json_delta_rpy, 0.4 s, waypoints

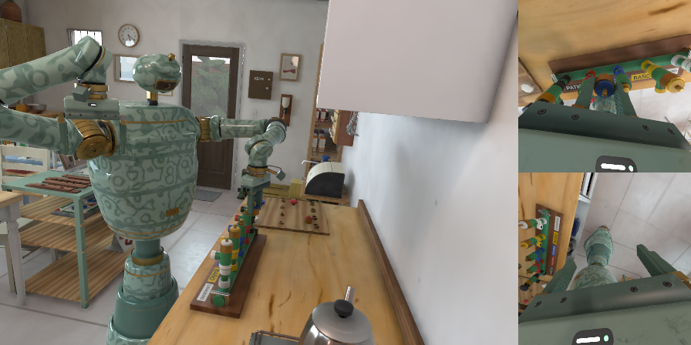R 252 -331 442, 0 0 -100, -50 -87 0, 110. L 423 120 214, 0 1 -100, 2 -100 -1, 35. Base. Camera 999 -735 619, -53 80 -26, 82 57 8

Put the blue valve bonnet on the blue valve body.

{"right": {"position": {"x": -0.1, "y": -0.1, "z": 0.0}, "rotation": {"roll": 0.1, "pitch": 0.0, "yaw": 0.0}}, "left": {"position": {"x": -13.2, "y": -49.9, "z": 1.9}, "rotation": {"roll": -0.4, "pitch": -0.1, "yaw": 8.2}, "grip": 0.00}, "base": {"forward": -0.1, "left": 0.1, "turn_left": 0.0}}
